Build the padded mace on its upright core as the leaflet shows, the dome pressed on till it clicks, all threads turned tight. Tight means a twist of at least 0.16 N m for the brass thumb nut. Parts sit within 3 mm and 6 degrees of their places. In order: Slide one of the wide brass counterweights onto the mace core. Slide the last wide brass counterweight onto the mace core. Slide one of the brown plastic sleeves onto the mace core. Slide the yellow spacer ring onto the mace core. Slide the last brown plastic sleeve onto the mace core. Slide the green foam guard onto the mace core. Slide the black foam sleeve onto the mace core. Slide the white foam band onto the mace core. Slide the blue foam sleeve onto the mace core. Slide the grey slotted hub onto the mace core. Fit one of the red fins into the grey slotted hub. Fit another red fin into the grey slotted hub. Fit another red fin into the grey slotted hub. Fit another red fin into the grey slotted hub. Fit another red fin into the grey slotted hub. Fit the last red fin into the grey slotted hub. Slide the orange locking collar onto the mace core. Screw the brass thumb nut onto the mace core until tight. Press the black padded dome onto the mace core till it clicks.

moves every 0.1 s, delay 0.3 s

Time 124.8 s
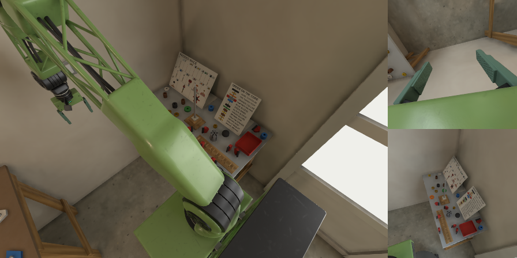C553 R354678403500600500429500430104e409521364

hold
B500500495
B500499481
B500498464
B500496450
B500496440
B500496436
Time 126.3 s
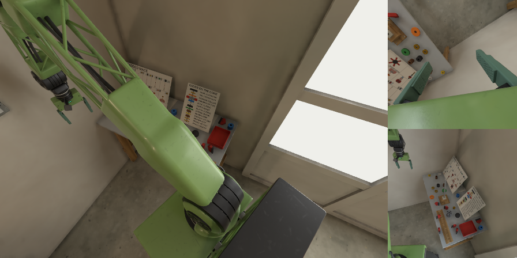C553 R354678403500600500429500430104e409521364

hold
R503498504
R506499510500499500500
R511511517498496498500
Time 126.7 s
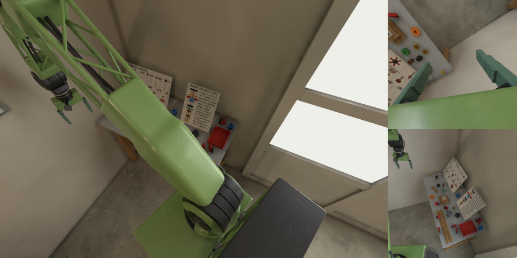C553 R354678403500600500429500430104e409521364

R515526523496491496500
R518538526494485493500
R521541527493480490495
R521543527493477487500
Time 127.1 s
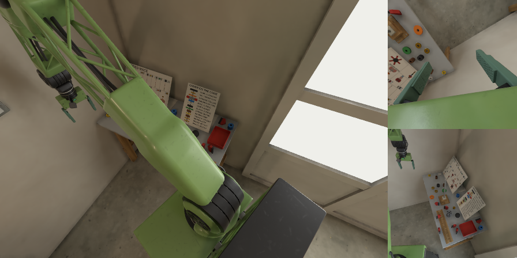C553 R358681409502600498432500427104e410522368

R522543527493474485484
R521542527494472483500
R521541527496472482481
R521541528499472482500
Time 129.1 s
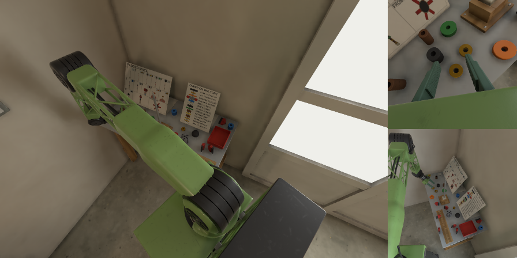C553 R389754456564567538551500414056e386607400

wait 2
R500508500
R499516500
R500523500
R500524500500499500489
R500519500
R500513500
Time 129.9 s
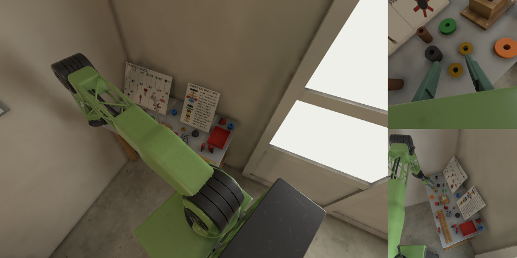C553 R389759456564567538551500414056e386613400

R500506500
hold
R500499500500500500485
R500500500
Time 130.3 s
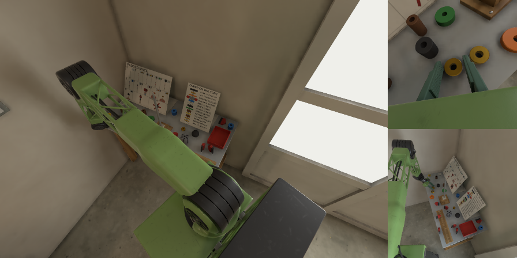C553 R389766456564567538552500415045e385619401

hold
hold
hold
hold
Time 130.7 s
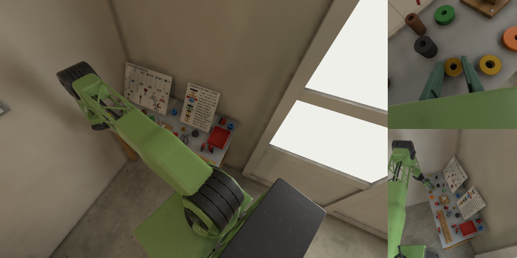C553 R389766456564567538552499415038e385618400

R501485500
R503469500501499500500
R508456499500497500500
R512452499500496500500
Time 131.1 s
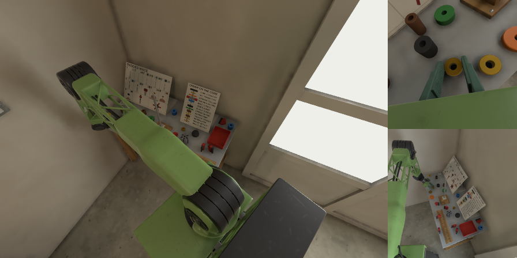C553 R389766456564567538552499415038e385618400

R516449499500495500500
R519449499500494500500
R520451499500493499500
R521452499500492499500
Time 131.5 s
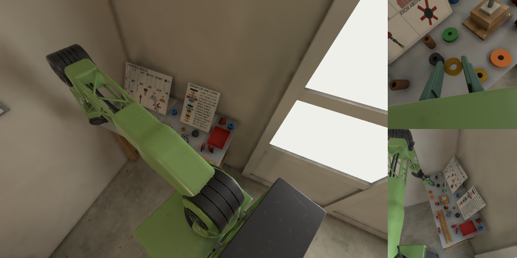C553 R393746456561567542556501417038e388600399

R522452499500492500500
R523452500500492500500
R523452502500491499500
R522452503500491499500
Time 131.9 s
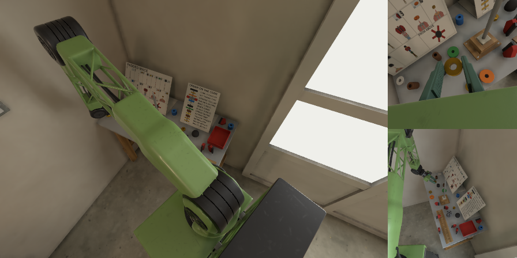C553 R402724455556567549566500425038e395576398

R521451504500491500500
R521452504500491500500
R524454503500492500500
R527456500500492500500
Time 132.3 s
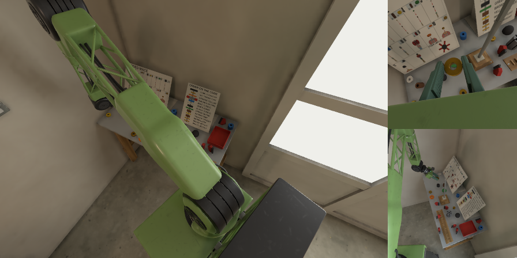C553 R412703456548567556576500435038e406554395

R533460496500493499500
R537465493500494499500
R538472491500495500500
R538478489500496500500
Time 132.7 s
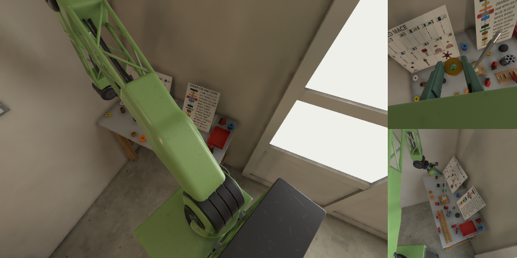C553 R426681456540567563584500446038e424528390

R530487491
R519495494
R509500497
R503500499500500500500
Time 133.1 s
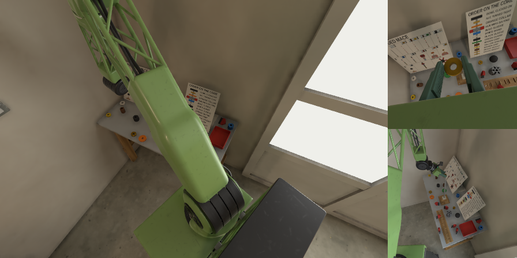C553 R441671452535567565588500452038e436517388

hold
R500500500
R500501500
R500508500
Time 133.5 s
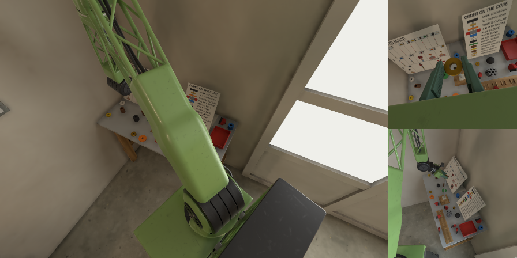C553 R444671451536567565588500452038e438516388

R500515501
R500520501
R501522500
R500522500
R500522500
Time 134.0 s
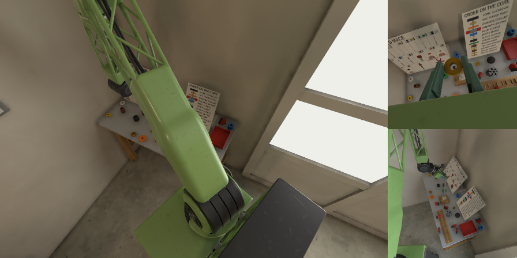C553 R444675451536567565588500452038e437519390

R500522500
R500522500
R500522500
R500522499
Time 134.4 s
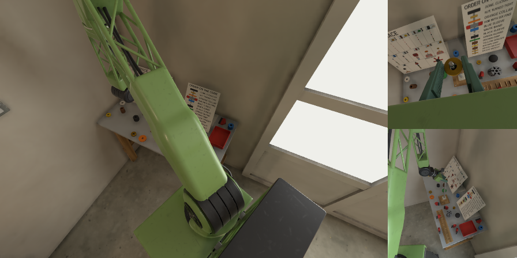C553 R444684452536567565588500452038e432528396

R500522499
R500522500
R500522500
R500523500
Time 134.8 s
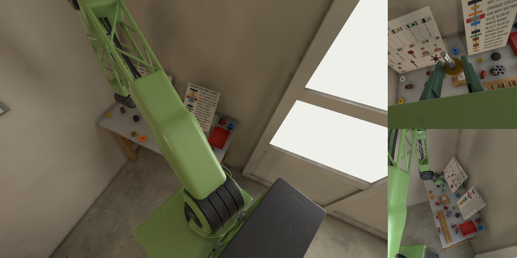C553 R444694452536567565588500452038e428537401

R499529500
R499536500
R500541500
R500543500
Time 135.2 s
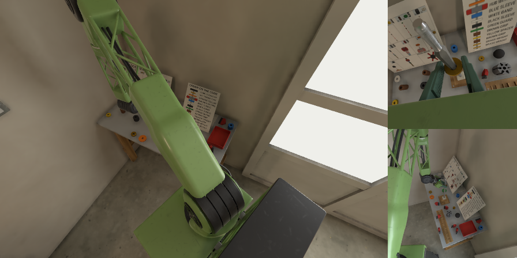C553 R444705452536567565588500452038e425547406

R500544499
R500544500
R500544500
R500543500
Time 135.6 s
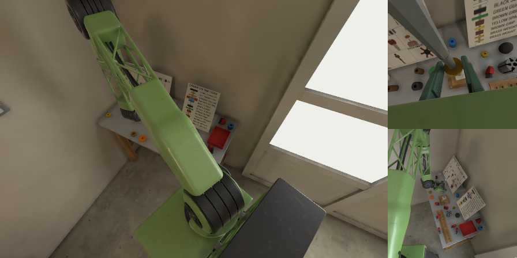C553 R444722452536567565587500452038e419564413

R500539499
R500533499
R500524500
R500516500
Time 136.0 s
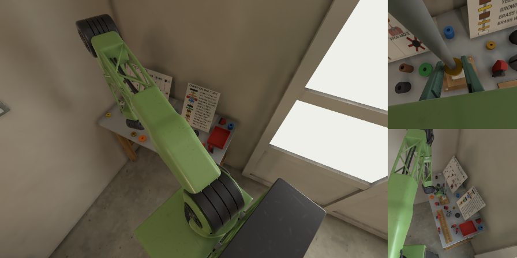C553 R444744451536567565587500452038e414589420

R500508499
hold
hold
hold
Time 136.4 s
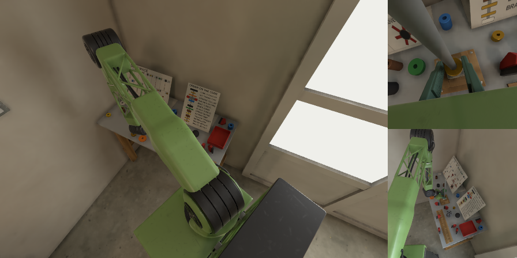C553 R444753452536567565587500452038e413596422

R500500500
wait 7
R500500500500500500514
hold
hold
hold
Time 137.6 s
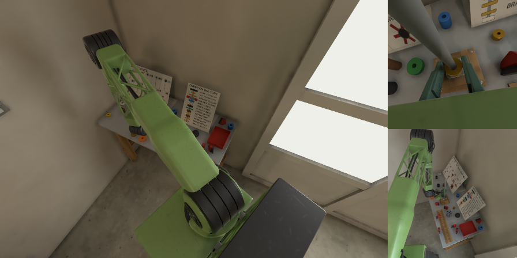C553 R444754451536567565588500452038e412597422

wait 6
R495493494
R488487488
R479484488
R472486492
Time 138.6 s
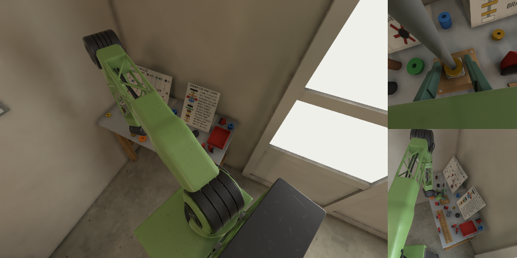C553 R444754451536567565588500452052e412597422

R464491499
R457496506500500500503
R455502512
R455506515
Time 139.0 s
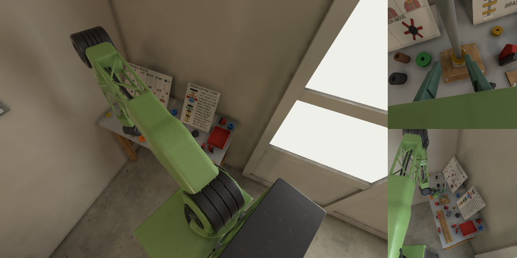C553 R435748447536567565588500452052e406590414

R459509515
R464512514
R476513510
R488512505
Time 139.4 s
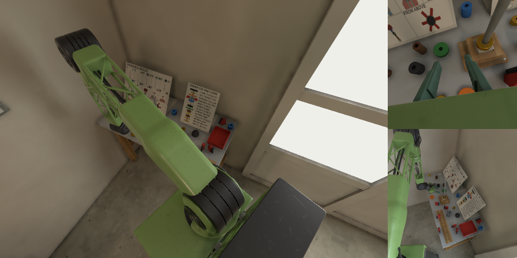C553 R414748452536567565588500452052e396591405

R495507502
hold
R500500500
hold
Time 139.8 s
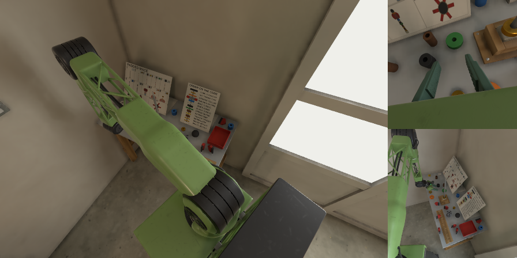C553 R405754456536567565588500452055e393597404

R500498500
R500489500
R500477500
R500464500
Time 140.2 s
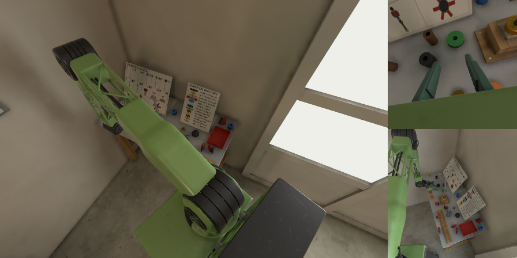C553 R405753456536567565588500452055e393596404

R500455500
R501454500
R500458500
R500469500
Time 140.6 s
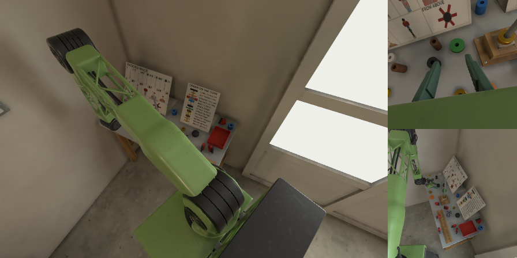C553 R404739456535567565588500452055e396582401

R500480500
R500490501
hold
hold
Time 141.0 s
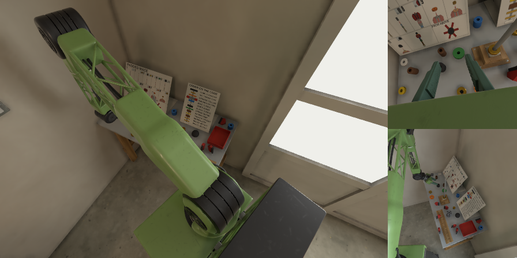C553 R404725456535567565588500452055e399569398

hold
R496497492500502500500
R492495484500505500500
R490503481500511500500
R491514481500517500500
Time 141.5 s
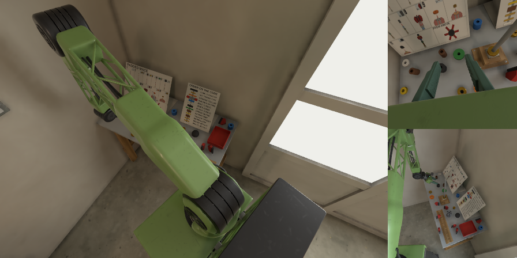C553 R404723455536567565587500451055e398568397

R492523483500522500500
R495527485500526499500
R496532486499529500500
R495535486499531500500
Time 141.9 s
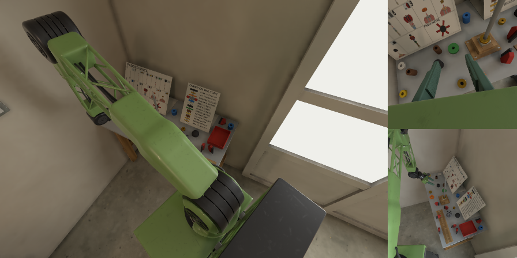C553 R400728447551567554573501431055e391574393

R496536486500530500500
R495539488500527500500
R496533493500518500500
R498523497
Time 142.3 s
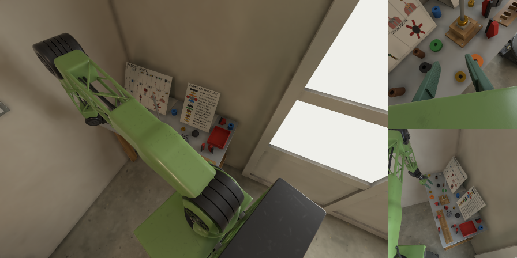C553 R398741441568567530540500408055e387588395

R500511498500501501500
hold
hold
R500500501500500500500
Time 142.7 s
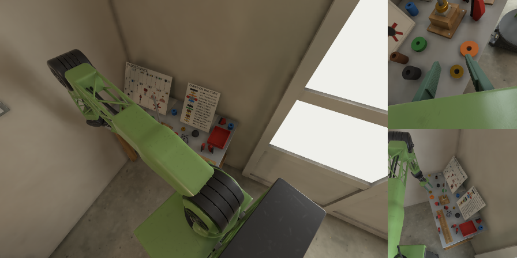C553 R397753438573567515520500402055e386605399

hold
R500501500
R499506499
R499514499
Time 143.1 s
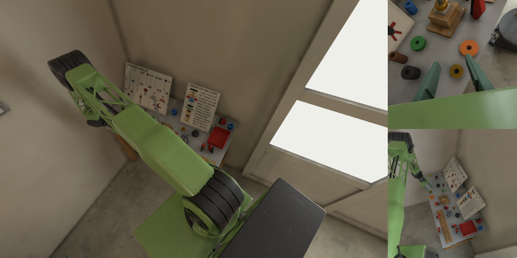C553 R397754438573567515519500402055e386605399

R499521500
R499524500500500500490
R500521500
R500515500
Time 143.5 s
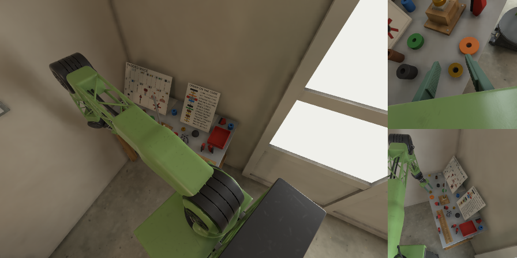C553 R397758438573567515519500402055e385608399

R500508500
hold
hold
R500499500500500500485
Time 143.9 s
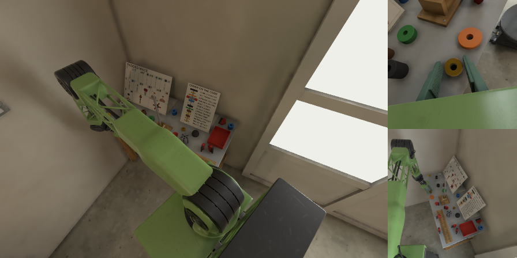C553 R396766438573567514519500402045e384617400

hold
hold
hold
hold
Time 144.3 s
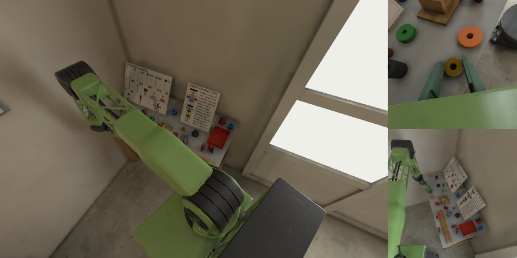C553 R396766438573567514519500402039e384617400

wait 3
R502487500
R504472501500499500500
R508459503500496501500
R512454506500493501500
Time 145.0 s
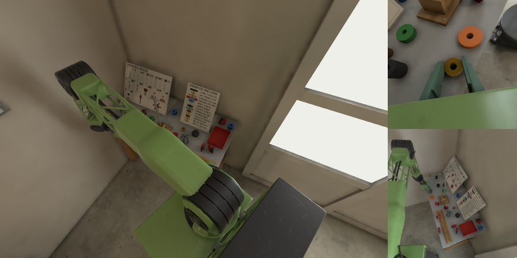C553 R396766438573567514519500402038e384617400

R515450508499490500500
R516450509499489500500
R515451509500488501500
R514450509500486501500
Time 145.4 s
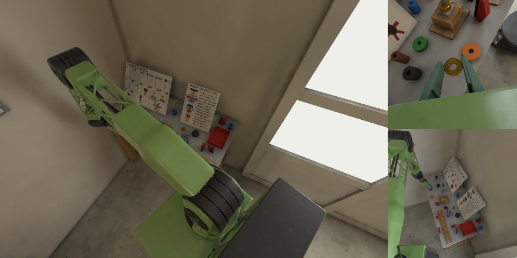C553 R401748440570568520528500404038e389594399

R513450509500485500500
R513450509500485500500
R514451509500485500500
R515451509500485499500
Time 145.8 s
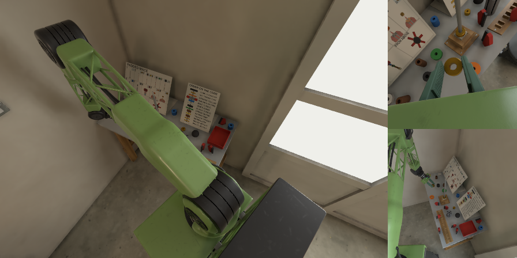C553 R407728444565569532544500410038e395576397

R517451508500485499500
R519452507501485499500
R524454505501486499500
R527457505501487499500
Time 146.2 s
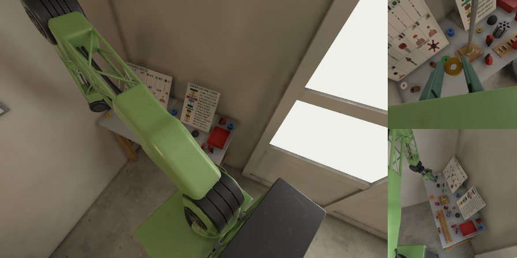C553 R413706448556569546564500423038e404553393

R531460505501488499500
R534463503501489499500
R536469502501491500500
R536476501500493500500
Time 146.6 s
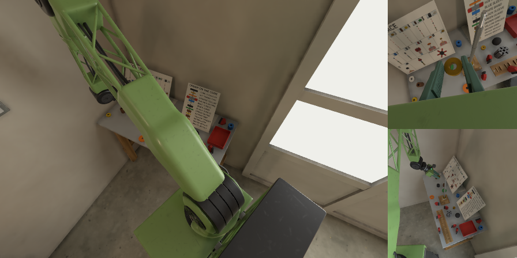C553 R423686450545568558579500439038e418533389

R529487501
R520496501
R509500500501500499500
hold
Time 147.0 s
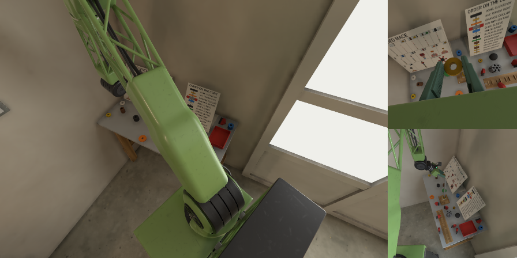C553 R440671451535567565588500452038e436517388

R500499500
hold
R500500500
hold
